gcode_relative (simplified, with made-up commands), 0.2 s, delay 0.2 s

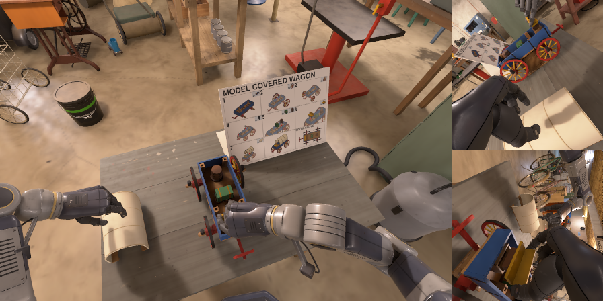R 399 61 177, 66 11 -75, -17 99 0, 44, tips 15 5 125, 15 84 126, 6 45 63, -10 43 55, -22 42 51. L 449 384 131, 3 -15 -99, -21 97 -15, 23, tips 15 -21 124, 15 -73 126, 6 -43 74, -10 -40 66, -21 -39 59. Base. Camera 204 122 731, 57 -10 -81, -16 -99 2

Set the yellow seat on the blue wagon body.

T1 G91 G1 X0.7 Y-0.3 Z-0.6 A0.0 B0.0 C0.0 S28.6
T2 G91 G1 X0.0 Y0.0 Z0.0 A0.0 B0.0 C0.0 S22.3
